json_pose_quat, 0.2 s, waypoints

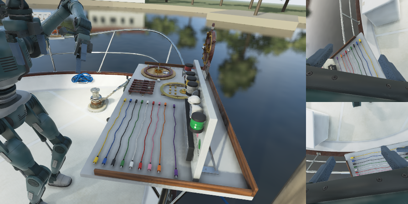R 371 -190 1279, 0 0 -100, 0 100 0, 110. L 474 -60 1210, 18 -74 -65, -53 48 -69, 110. Base. Camera 857 -769 1494, -7 85 -52, 99 11 6
{"right": {"position": [0.371, -0.190, 1.279], "rotation": [0.000, -0.001, -1.000, -0.001], "gripper": 0.110}, "left": {"position": [0.474, -0.060, 1.210], "rotation": [0.036, 0.294, -0.860, 0.415], "gripper": 0.110}, "base": [0.000, 0.000, 0.000]}

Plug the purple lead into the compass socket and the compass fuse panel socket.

{"left": {"position": [0.487, -0.075, 1.196], "rotation": [0.061, 0.383, -0.783, 0.486]}}
